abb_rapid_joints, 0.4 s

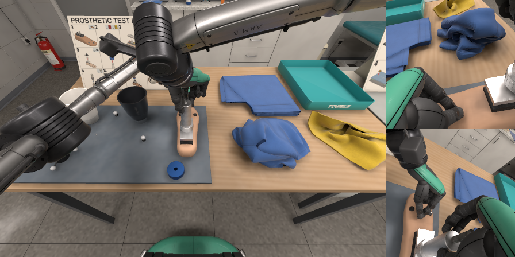R joints 125 16 -105 110 -102 89 -65, 454 24 991, 0 0 -100, 93 -38 0, 22, tips 16 29 124, 24 64 125, 6 68 125, -10 42 56, -22 41 51. L joints 77 13 -62 43 104 -87 -47, 551 27 861, -46 -9 -88, -18 98 -1, 0, tips 22 -44 124, 16 -53 126, 6 -44 65, -10 -42 57, -22 -41 52. Torso joints 222. Base. Head 0 42. Camera 146 1 1267, 64 0 -77, 0 -100 0
T_ROB_R: MoveAbsJ [125.0,15.5,-105.2,110.1,-102.5,89.4,-64.7], vmax, fine, tool0;
T_ROB_R: g_MoveTo 22.2;
T_ROB_R: Set_thumb [15.8,28.7,123.9];
T_ROB_R: Set_index [24.0,64.3,124.6];
T_ROB_R: Set_middle [6.2,67.5,125.2];
T_ROB_R: Set_ring [-9.7,41.6,56.4];
T_ROB_R: Set_little [-21.6,41.3,51.2];
T_ROB_L: MoveAbsJ [77.0,13.0,-61.6,42.8,104.4,-87.3,-47.2], vmax, fine, tool0;
T_ROB_L: g_MoveTo 0.0;
T_ROB_L: Set_thumb [22.2,-44.5,124.1];
T_ROB_L: Set_index [16.4,-52.6,125.9];
T_ROB_L: Set_middle [6.3,-44.3,64.9];
T_ROB_L: Set_ring [-9.8,-42.4,57.4];
T_ROB_L: Set_little [-21.8,-41.2,52.4];
Set_torso [222.4];
Set_base [0.0,0.0,0.0];
Set_head [0.0,41.9];

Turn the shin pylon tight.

T_ROB_R: MoveAbsJ [123.8,2.8,-106.8,92.2,-86.2,105.3,-36.7], vmax, fine, tool0;
T_ROB_R: g_MoveTo 7.0;
T_ROB_R: Set_thumb [16.2,41.5,120.1];
T_ROB_R: Set_index [23.1,59.2,122.5];
T_ROB_R: Set_middle [6.4,58.4,122.1];
T_ROB_R: Set_ring [-10.7,43.6,55.4];
T_ROB_R: Set_little [-21.2,41.2,51.2];
T_ROB_L: MoveAbsJ [76.0,13.1,-62.0,43.1,104.1,-86.6,-47.5], vmax, fine, tool0;
T_ROB_L: g_MoveTo 0.4;
T_ROB_L: Set_thumb [14.6,-44.6,124.0];
T_ROB_L: Set_index [16.8,-48.7,124.6];
T_ROB_L: Set_middle [6.3,-44.3,68.6];
T_ROB_L: Set_ring [-9.8,-41.0,60.5];
T_ROB_L: Set_little [-21.3,-39.9,55.1];
Set_base [-0.2,-0.1,0.0];
